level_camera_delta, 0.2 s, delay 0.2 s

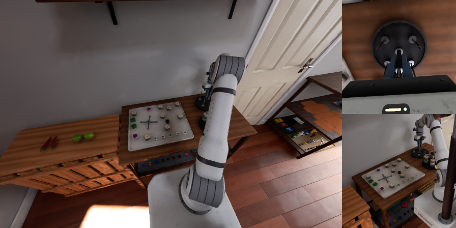R 291 575 711, 0 100 0, 98 0 22, 13. Base. Camera 1527, 0 74 67, 100 0 0

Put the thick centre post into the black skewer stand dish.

R500511501500500500487 B500500500
